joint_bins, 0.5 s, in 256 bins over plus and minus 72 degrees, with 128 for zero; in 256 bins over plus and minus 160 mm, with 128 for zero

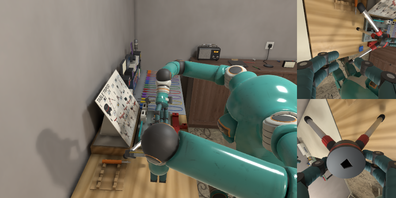R joints 97 56 -58 114 -80 56 4, 450 47 240, 2 70 -72, -29 -68 -67, 56, tips 0 -39 145, 12 35 146, -12 34 146. L joints 104 103 -71 97 -41 84 -71, 448 323 308, -1 -58 -82, -1 -82 58, 28, tips 0 23 145, 12 -22 147, -12 -22 147. Torso joints 416. Base. Camera 453 751 747, 6 -88 -47, -100 -8 1

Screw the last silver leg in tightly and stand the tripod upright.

146 115 116 116 127 145 192 83 128 128 128 128 128 128 128 128 128 128 128 128 128 127 128 128 57 128 128 128 128 128 128 128 128 128 128 128 128 128
